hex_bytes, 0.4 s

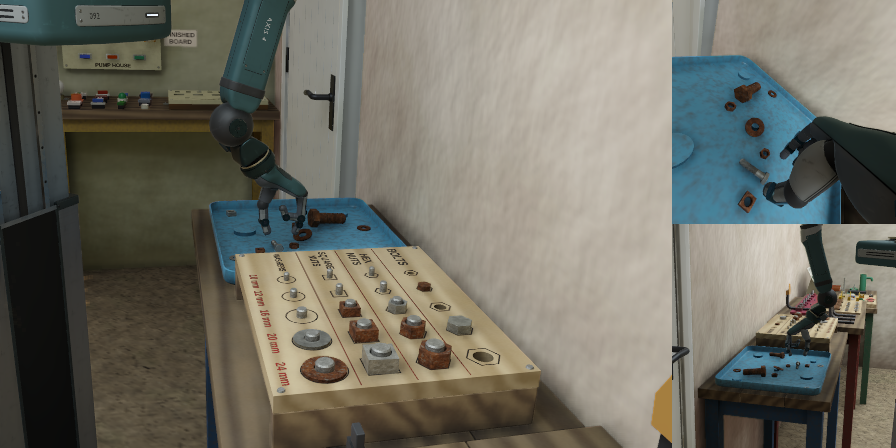R -86 431 1232, -8 99 8, 95 5 32, 25, tips 15 19 124, 15 74 126, 6 44 74. Base. Camera 486, 1 32 95, 100 -5 0

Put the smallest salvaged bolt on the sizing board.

80680687C7FD7F87E7BD9800800800800800800800800800800800800
